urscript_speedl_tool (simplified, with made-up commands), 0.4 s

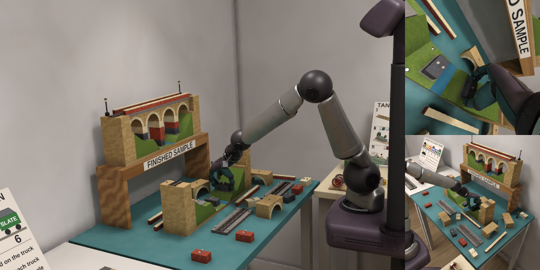R 44 589 1658, 18 94 29, -86 1 51, 48, tips 15 14 124, 24 76 125, 6 77 125, -10 43 56, -22 41 51. Camera 643, -1 23 97, 100 6 0

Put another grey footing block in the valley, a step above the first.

speedl(in_tool([-0.014, -0.001, -0.032, -0.02, -0.02, -0.02]), a=5)
rq_move(92)
set_thumb([0.000, -0.011, 0.000])
set_index([0.000, 0.019, 0.000])
set_middle([0.000, 0.018, 0.000])
set_ring([0.000, -0.005, 0.015])
set_little([0.002, -0.006, 0.013])
